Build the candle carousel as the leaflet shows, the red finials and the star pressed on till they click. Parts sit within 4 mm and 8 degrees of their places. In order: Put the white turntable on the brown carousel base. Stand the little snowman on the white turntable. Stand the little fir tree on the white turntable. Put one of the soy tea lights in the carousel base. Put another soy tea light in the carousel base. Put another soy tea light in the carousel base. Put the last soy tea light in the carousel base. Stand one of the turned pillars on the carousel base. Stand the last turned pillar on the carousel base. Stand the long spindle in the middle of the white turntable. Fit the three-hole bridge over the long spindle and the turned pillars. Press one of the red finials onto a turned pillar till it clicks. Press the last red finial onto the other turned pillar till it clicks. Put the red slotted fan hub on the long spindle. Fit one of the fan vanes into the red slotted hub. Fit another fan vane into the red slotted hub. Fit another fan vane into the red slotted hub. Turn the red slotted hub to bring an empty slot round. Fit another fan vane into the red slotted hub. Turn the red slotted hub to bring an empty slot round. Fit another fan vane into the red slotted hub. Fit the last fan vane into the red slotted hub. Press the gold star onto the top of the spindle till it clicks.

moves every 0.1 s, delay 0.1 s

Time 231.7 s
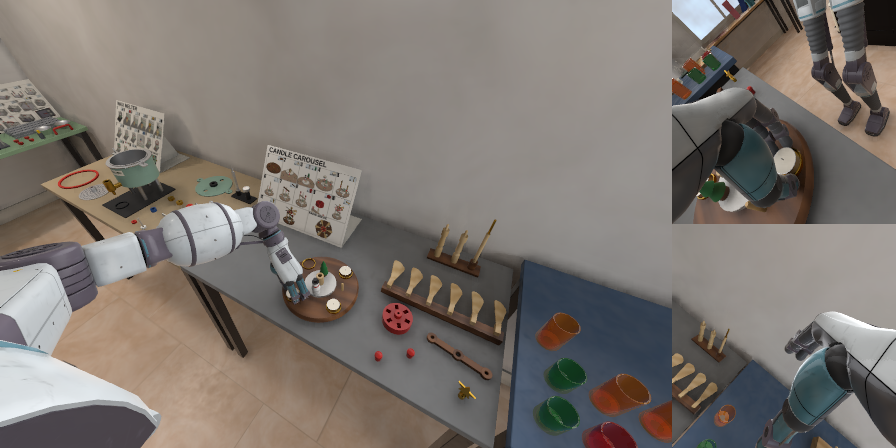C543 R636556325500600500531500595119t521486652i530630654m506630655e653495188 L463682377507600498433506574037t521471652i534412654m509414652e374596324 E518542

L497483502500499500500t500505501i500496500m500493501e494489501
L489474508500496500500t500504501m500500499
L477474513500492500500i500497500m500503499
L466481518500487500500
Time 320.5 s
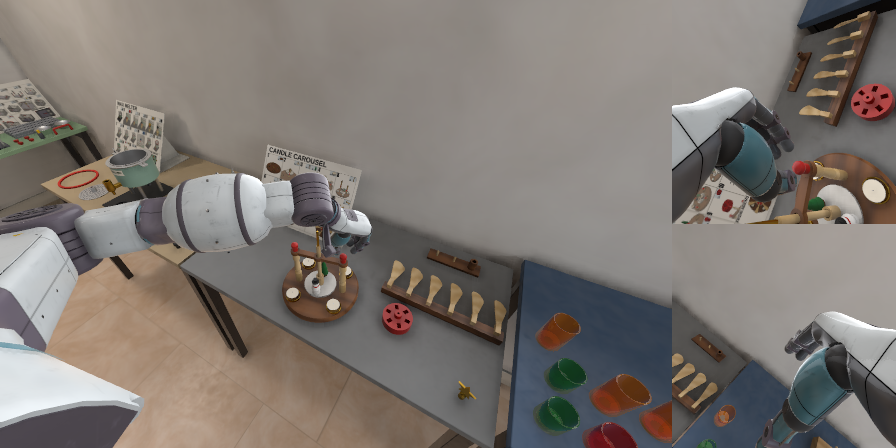C543 R636556325500600500531500595119t521486652i530630654m506630655e653495187 L505635379483596522410495456026t521466653i534419654m509418655e378583334 E518542

L537511479495507495500
L539526478494508495500t500501500
L538534479495507495500
L536537480495506495500
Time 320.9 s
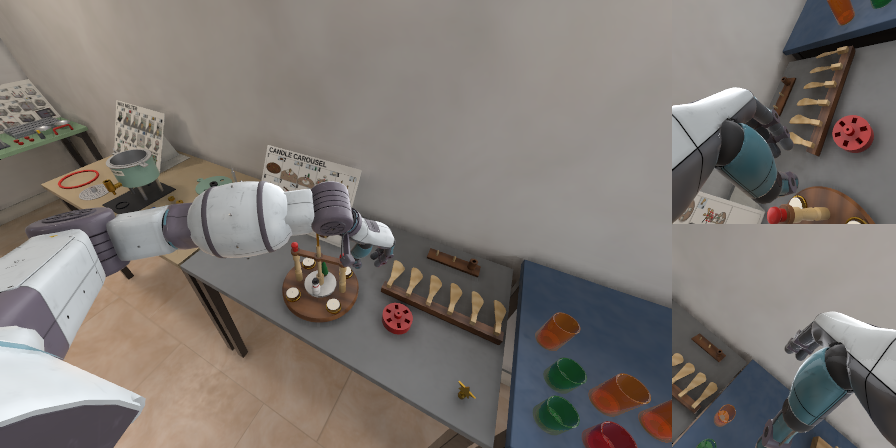C543 R636556325500600500531500595119t521486652i530630654m506630655e652495188 L521642370492598516406498466032t522468653i534416655m509416655e386587337 E518542

L534539480495506495500
L533541481496507495500e521523499
L531542483496506495500
L528541485496505496500
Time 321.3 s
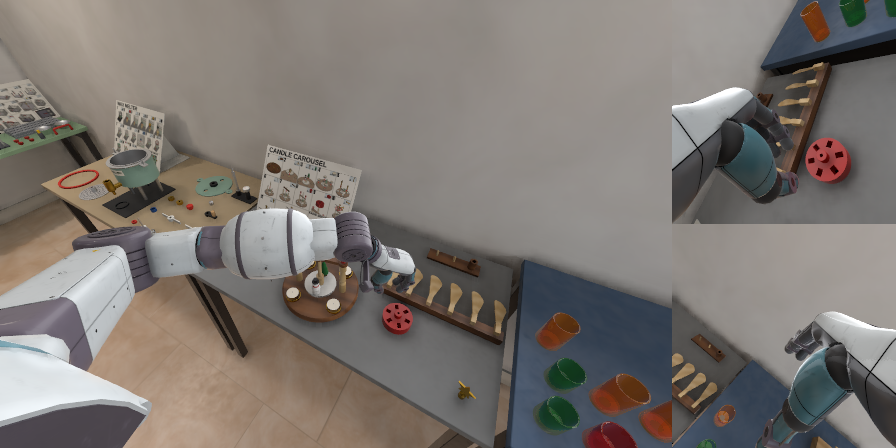C543 R636556325500600500531500595119t521486652i530630654m506630655e653495188 L535658361499600510403502475032t522468653i534416655m509416655e396598338 E518542

L519533490497504497500
L510523494
L503511498
L500505499500500499500
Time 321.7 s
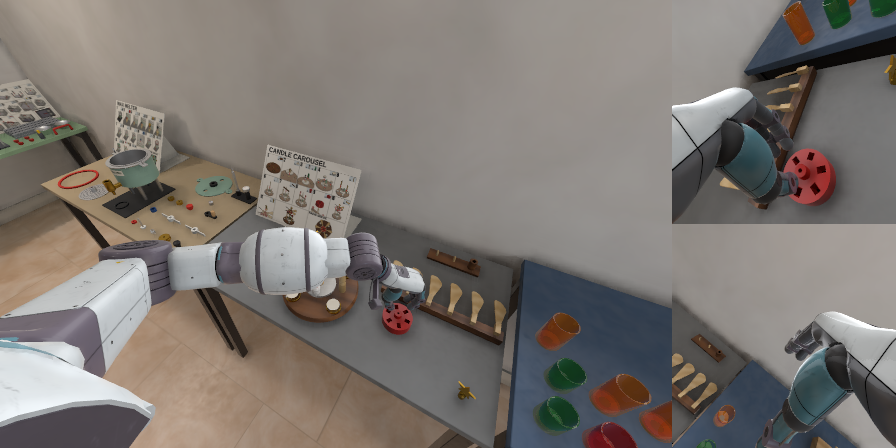C543 R636556325500600500531500595119t521486652i530630654m506630655e652495187 L543671357503600506402504479032t522468653i534416655m509416655e403606336 E518542

hold
L500500500
L500501500
L500505500
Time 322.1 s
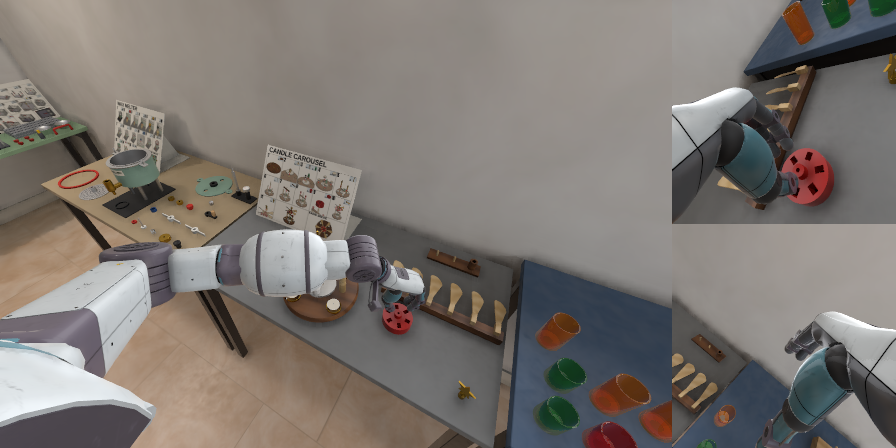C543 R636556325500600500531500595119t521486652i530630654m506630655e653495187 L543671357503600506402505479032t522468653i534416655m509416655e403606336 E518542

L500511500
L501517499
L500521500
L500520500
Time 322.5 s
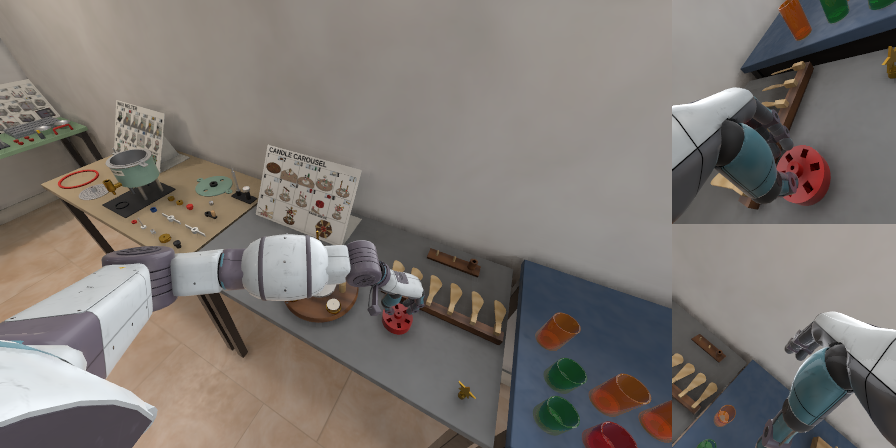C543 R636556325500600500531500595119t521486652i530630654m506630655e653495188 L543676357503600506402504479032t522468653i534416655m509416655e403608335 E518542

L500514500500501500500
L500507500
L500502501500500500500
hold
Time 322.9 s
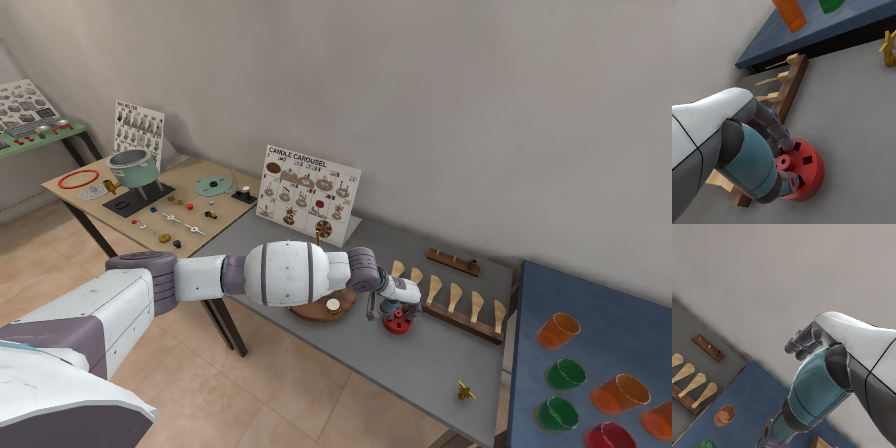C543 R636556325500600500531500595119t521486652i530630654m506630655e653495187 L543681357503600506402504480032t521468653i534416655m509416655e404610333 E518542

L500500500t500498500i500502500m500502500
Lt500495500i500505500m500506500
Lt500492500i500508500m500509500
Lt500490500i500510500m500510500
Lt500494500i500505500m500506500
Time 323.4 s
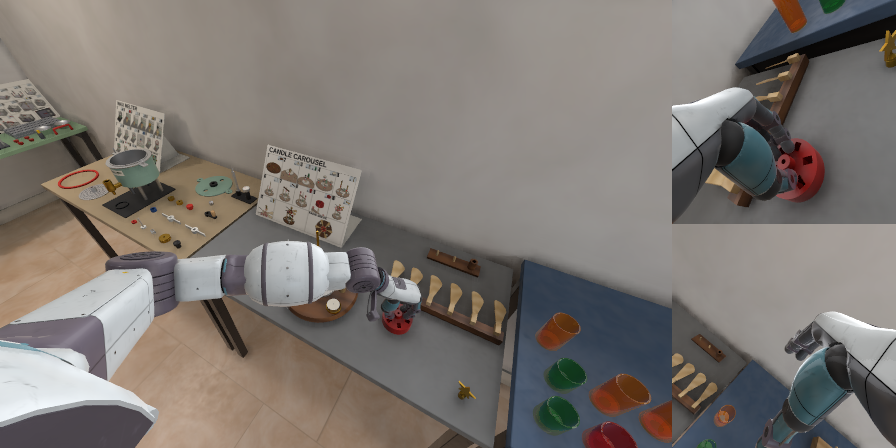C543 R636556325500600500531500595119t521486652i530630654m506630655e653495187 L543681357503600506402504480022t522464653i534421655m509421655e404610333 E518542

Lt500501500i500502500m500501500
Lt501489496i499504498m499506497
Lt502477492i498510496m499512494
L500499500t503468487i497514494m499516492
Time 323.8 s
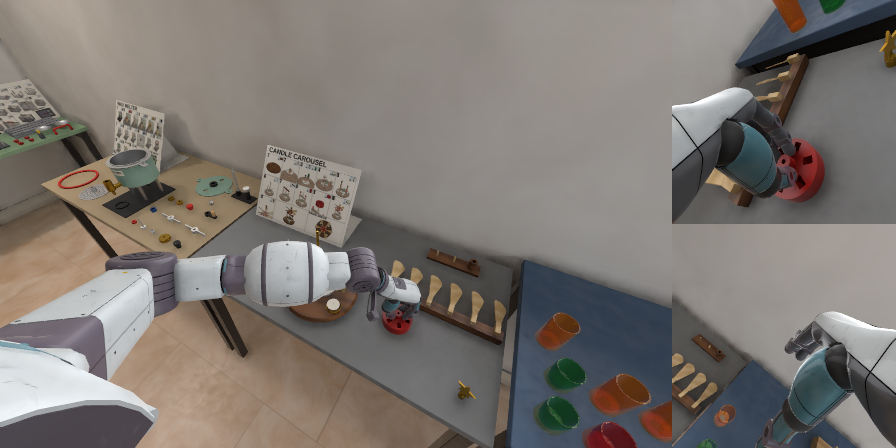C543 R636556325500600500531500595119t521486652i530630654m506630655e652495187 L543682357503600506402504480013t522459653i534426654m509426655e404610333 E518542

L500494500t502473489i498513495m499514493
L500488500t501480493i498510497m499512495
L500485500
L500486500t499481494
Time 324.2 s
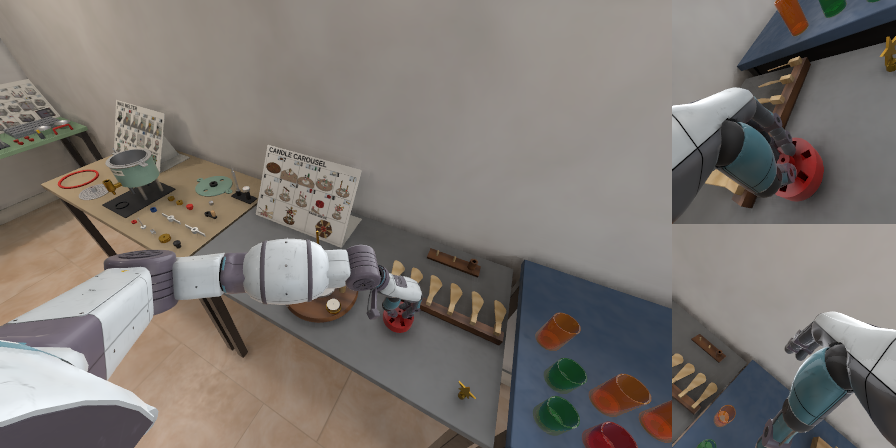C543 R636556325500600500531500595119t521486652i530630654m506630655e653495187 L543678357503600506402504480010t524457652i534427654m509427654e404610334 E518542

L500492500t499478492i498511496m499513494
L500497500t500474490i497513495m499514493
Lt500471488i497514495m499515493
hold
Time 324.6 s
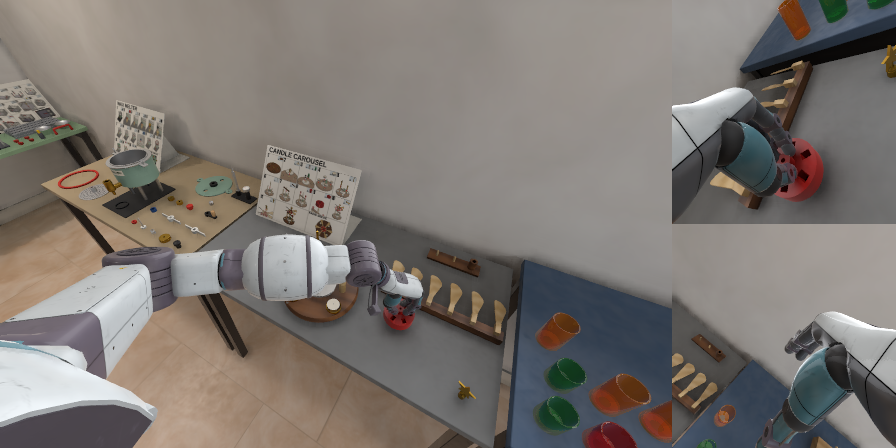C543 R636556325500600500531500595119t521486652i530630654m506630655e653495188 L543675357503600506402504480009t524457652i534428654m508427654e403608335 E518542

L499499500
L497493501i497515494e497493503
L493484503
L485471508
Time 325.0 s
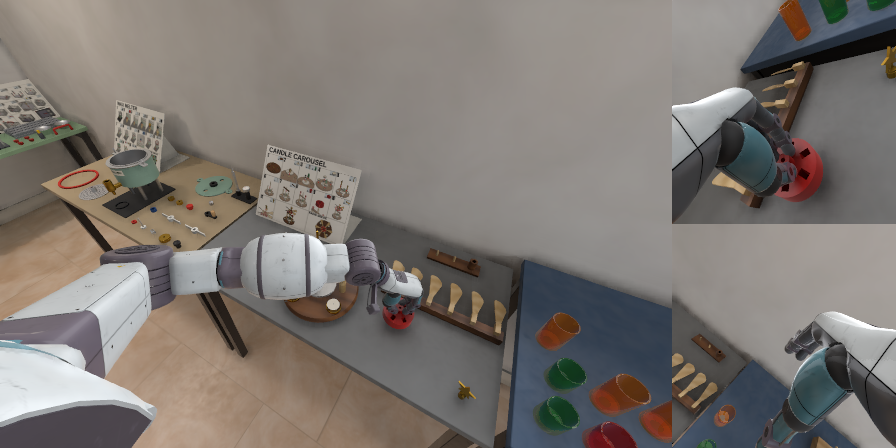C543 R636556325500600500531500595119t521486652i530630654m506630655e652495188 L542673357503600506402504480008t524456652i533427654m508428654e403608335 E518542

L478462511t498473489i498515494
L473456514499500500500
L471455514
L470454515499501500500
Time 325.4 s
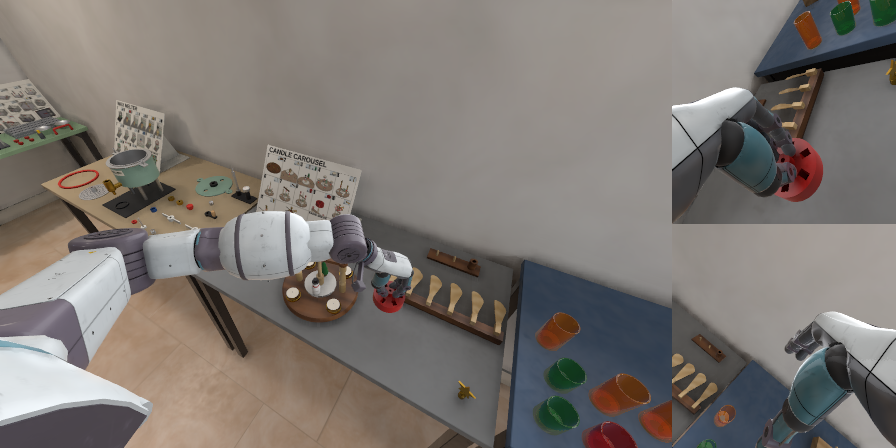C543 R636556325500600500531500595119t521486652i530630654m506630655e653495188 L534660362503600506402505479008t523456652i534428654m508428654e395598337 E518542

L471454515e473467501
L471454515e474467499
L470455515499500500500e475470497
L468456515e475472494
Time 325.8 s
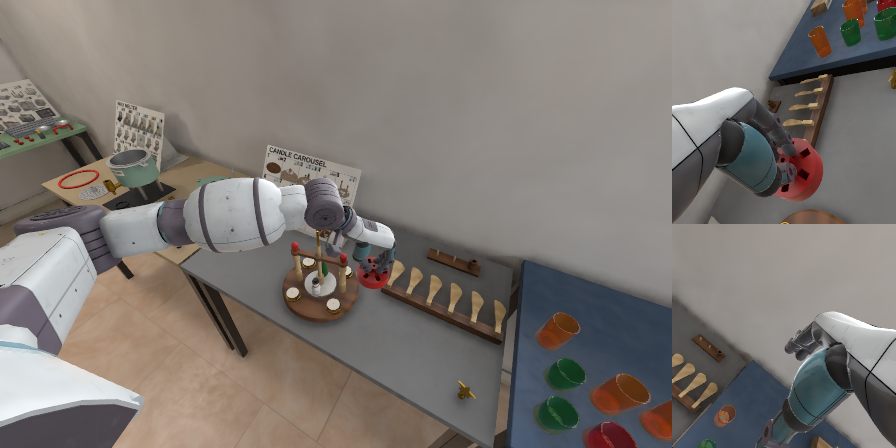C543 R636556326500600500531500595119t521486652i530630654m506630655e653495188 L520638369504600506402505480008t523456652i534428654m508428654e383585337 E518542

L467458516t497473489e475473493
L465458518499501500500
L463461518
L461465520
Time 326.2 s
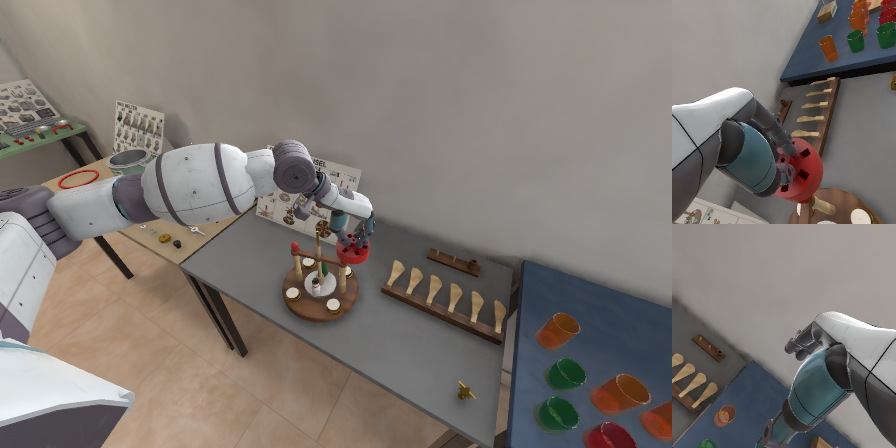C543 R636556325500600500531500595119t521486652i530630654m506630655e653495187 L506621376504600505402505481008t521456652i534428654m508427654e373574333 E518542

L459471521499500500500
L458481521
L462491519499501499500
L474502513
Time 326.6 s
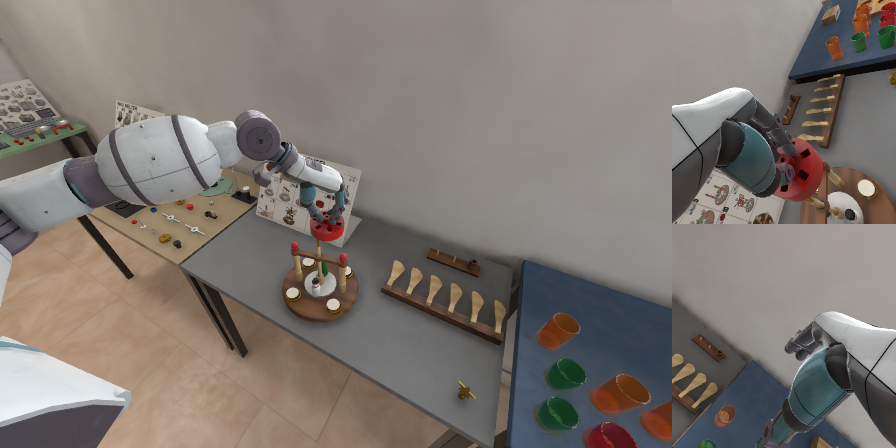C543 R636556325500600500531500595119t521486652i530630654m506630655e653495187 L491611383505600504402506481008t520456652i534428654m508427654e363566327 E518542

L487507507500500500500
hold
L500502500
L501500500
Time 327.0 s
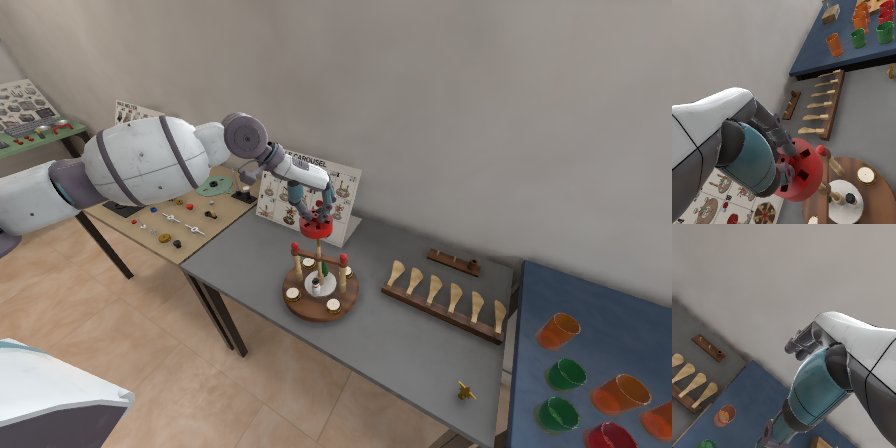C543 R636556325500600500531500595119t521486652i530630654m506630655e653495187 L484612387506600504402506481008t520456652i534428654m508427654e359566324 E518542

hold
hold
Lt501474490
L500503499
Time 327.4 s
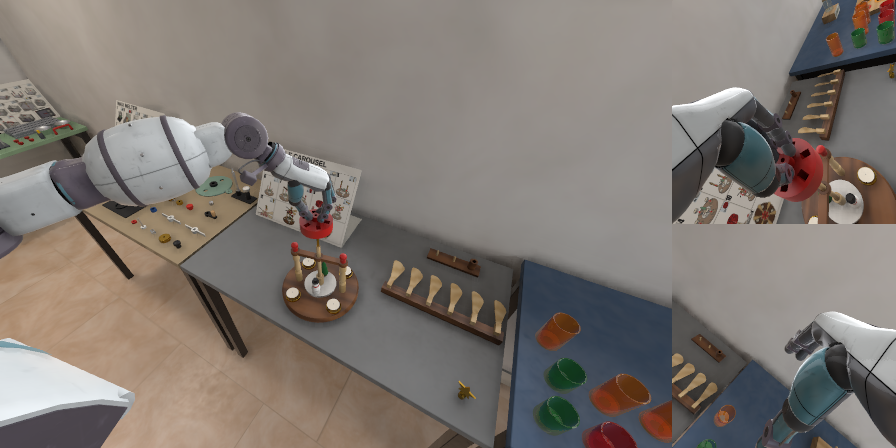C543 R636556325500600500531500595119t521486652i530630654m506630655e653495187 L484612387505600504402506481008t520456652i534428654m508427654e359566324 E518542

L500509499500500499500
L500512499499501499500
L500512500
L500513500e500501500
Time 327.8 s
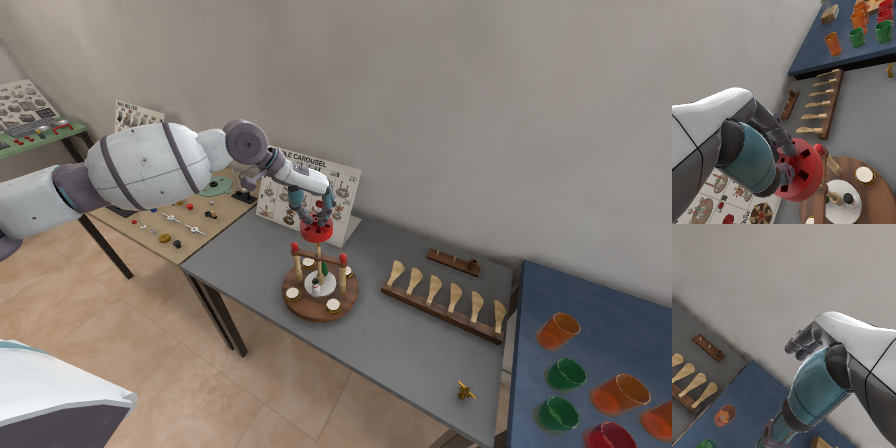C543 R636556325500600500531500595119t521486652i530630654m506630655e653495188 L484616387506600503402507482008t520456652i534428654m508427654e359567323 E518542

L500518500e499502499
L500521500e500504498
L500524500
L500521500
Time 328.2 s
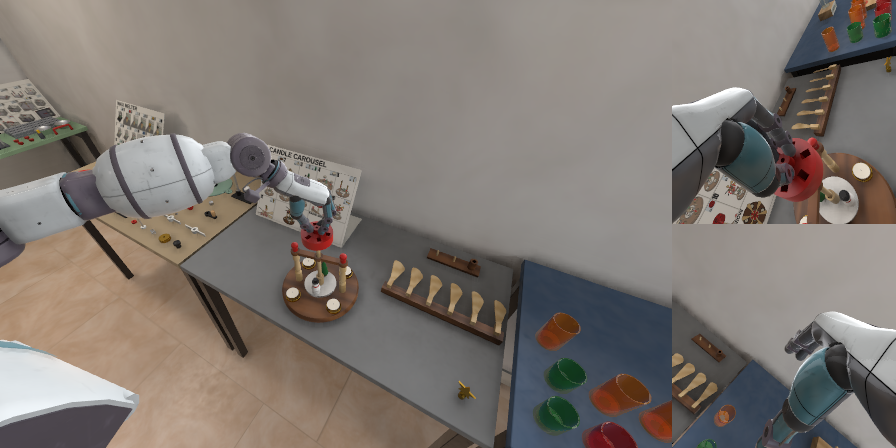C543 R636556325500600500531500595119t521486652i530630654m506630655e653495188 L484624387506600503402507482008t520456652i534428654m508427654e359568323 E518542

L500518500
L500510500
hold
hold
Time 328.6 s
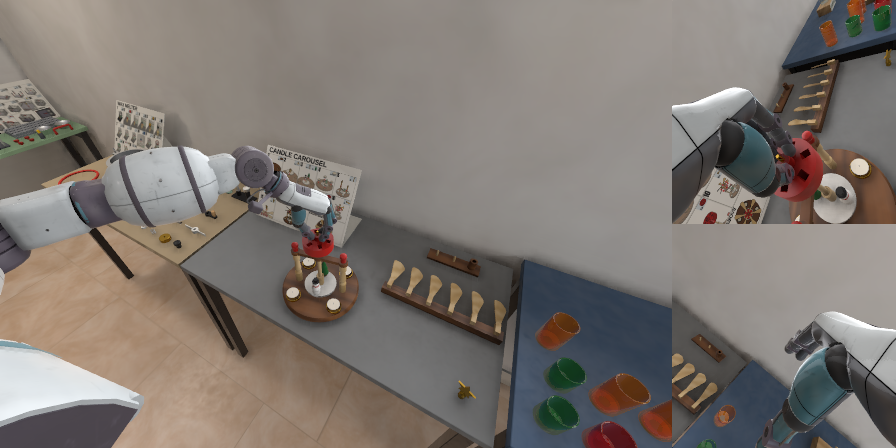C543 R636556326500600500531500595119t521487652i530630654m506630655e653495188 L484630387507600503402507482008t520456652i534428654m508427654e360571323 E518542

L500501500t501481493i497510496m500511495
Lt500493498i499504499m500504498
Lt500501500i501500500m500499500
Li500499500
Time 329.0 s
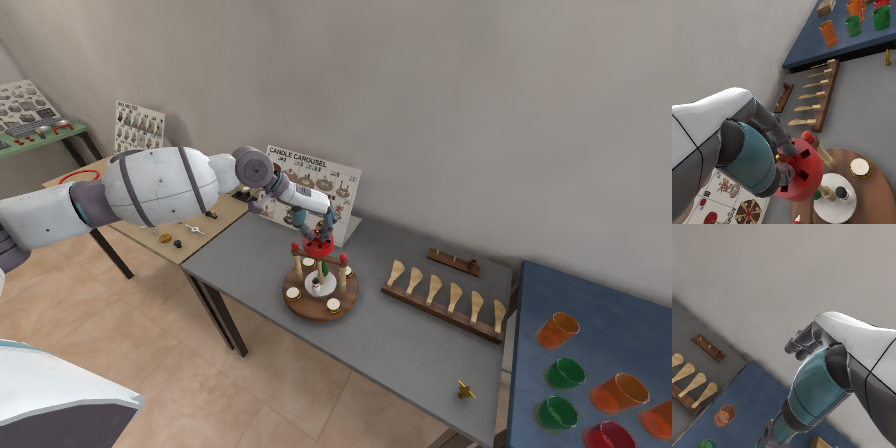C543 R636556326500600500531500595119t521486652i530630654m506630655e653495188 L484630387506600503402507482009t520457652i534428654m507427654e360571323 E518542

Li500499500m500499500
Lt500501500
Lt500503500i500497500m500498500
Lt500507501i500494500m500494500
Lt501508501i499493500m501493500
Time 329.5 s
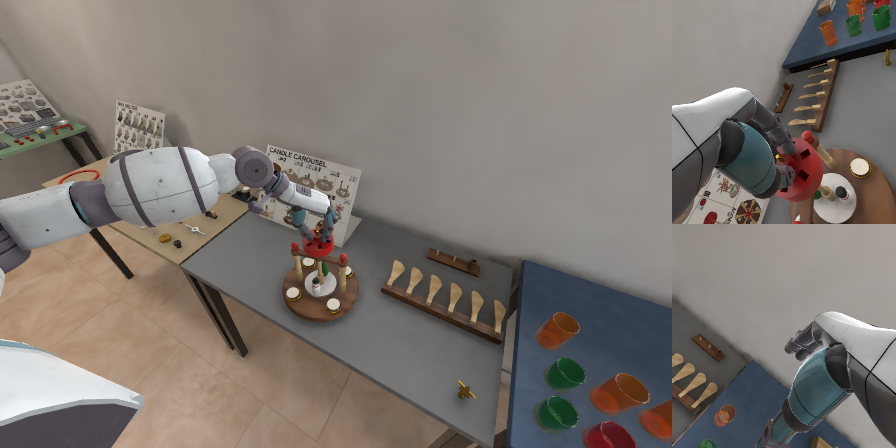C543 R636556326500600500531500595119t521486652i530630654m506630655e653495188 L484630387506600503402507482013t520459652i534425654m507425655e360571323 E518542

Lt501508501i499496500m501496500
Lt501506501m501499500
Lt501504501
hold
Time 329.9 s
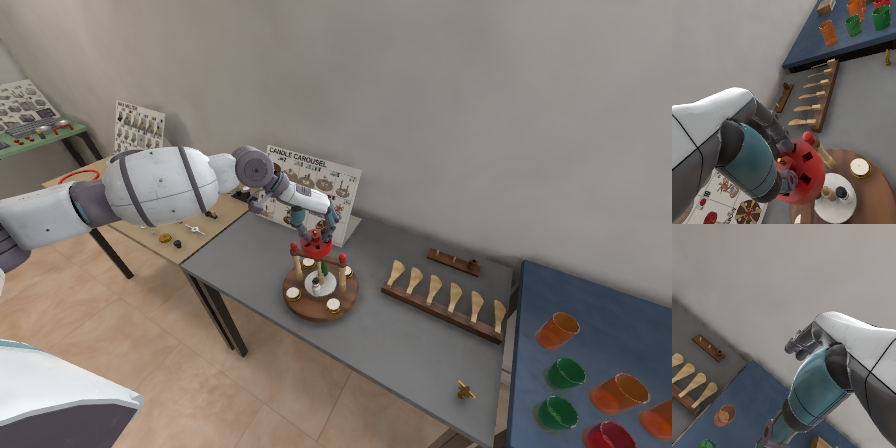C543 R636556326500600500531500595119t521486652i530630654m506630655e652495188 L484630387506600503402507482026t521466653i533419654m508419655e360571323 E518542

hold
L500493500t501504501i500498501m500498500
L502484499t500500501i500500501m500502500
L512477497500502499500t500494500i500504500m500504500
L524478493500504499500t500489498i500504499m500504499
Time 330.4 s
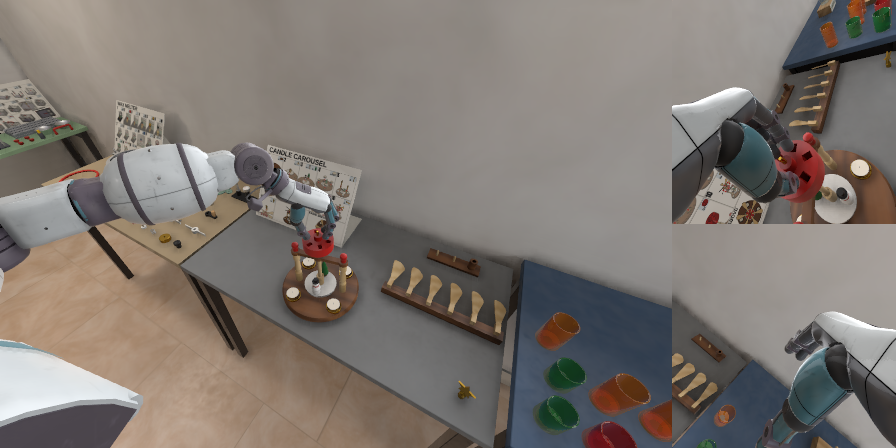C543 R636556326500600500531500595119t521486652i530630654m506630655e653495188 L484628387506600503402507482030t522469654i533418655m509418655e360570323 E518542

L538489488499506499500t500496499i500502500m500501500
L549500486498507498500t500495499i500502500m500502500e530512525
L553510485498508498500t501487496i499507498m500506498e535516526
L553516485498509498500t500501500i500501500m501500500e538519524
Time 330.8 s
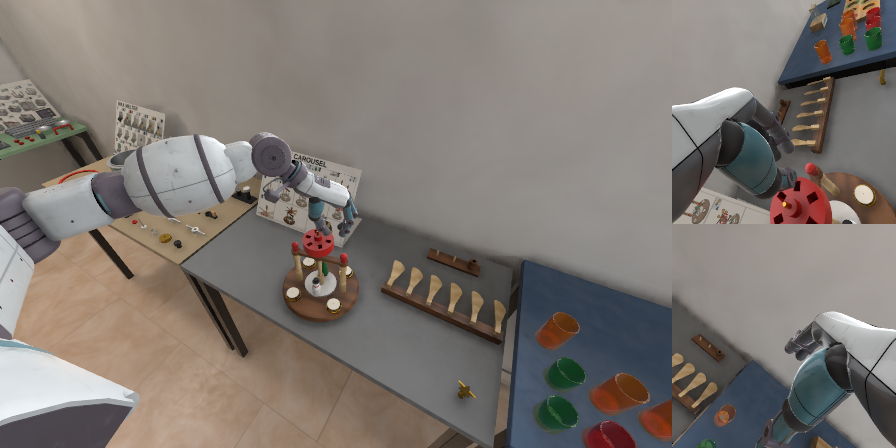C543 R636556326500600500531500595119t521486652i530630654m506630655e653495188 L496622383508600502401508489019t522461653i533422655m509422654e369573331 E518542

L552518485498509498500t499504501e539520521
L551520484498508498500m500497501e541520519
L550522484498507499500
L551522484498508499500
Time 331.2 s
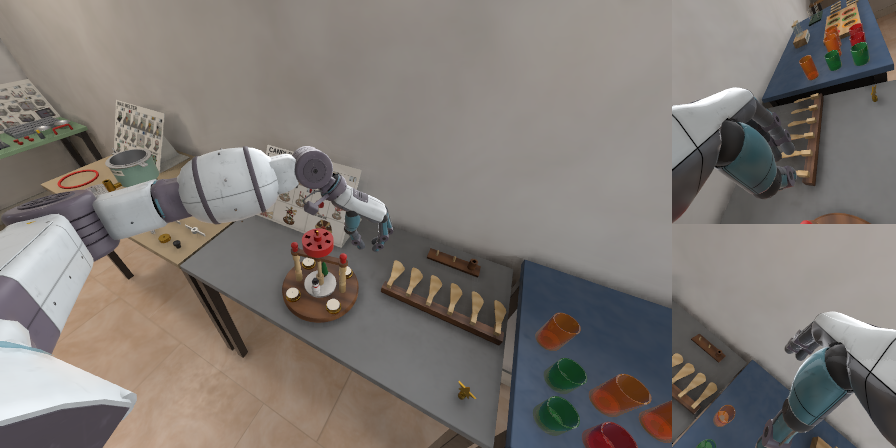C543 R636556325500600500531500595119t521486652i530630654m506630655e652495187 L518628376510599497401510501016t522460653i533424655m509423654e385581340 E518542

L551522485498508498500
L551522485499508498500
L551522485499508498500e546517511
L551522485498508499500e548515509
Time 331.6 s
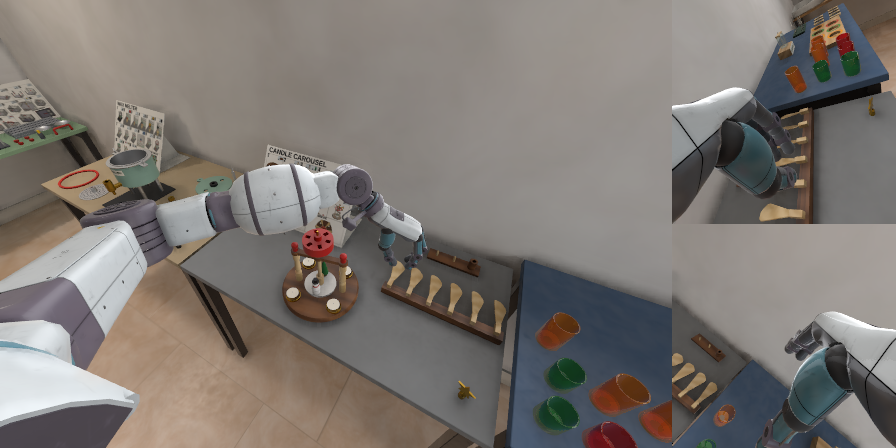C543 R636556325500600500531500595119t521486652i530630654m506630655e652495188 L540638369511599492401512512018t521461653i533423655m509423654e404590345 E518542

L551521485498508499500e550516506
L551521484498508499500e551516503
L551522484498508499500e552516501
L551521485498508498500e553515499
